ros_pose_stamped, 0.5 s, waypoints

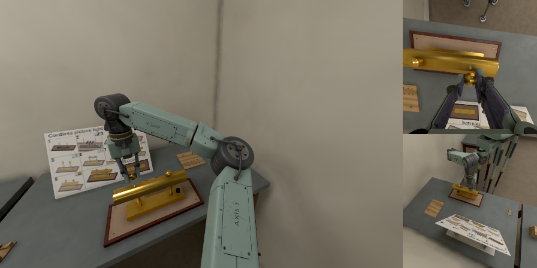R 610 286 184, 0 0 -100, -61 79 0, 23. Base. Camera 248 7 518, 91 7 -41, 8 -100 0
pose: {position: {x: 0.6096, y: 0.2863, z: 0.1843}, orientation: {x: 0.322, y: -0.947, z: -0.002, w: 0.002}}
gripper: {position: 0.0226}
base: {forward: 0.0000, left: 0.0000, turn_left: 0.000}

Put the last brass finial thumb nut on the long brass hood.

pose: {position: {x: 0.6011, y: 0.2814, z: 0.1828}, orientation: {x: 0.321, y: -0.947, z: 0.000, w: -0.002}}
gripper: {position: 0.0148}
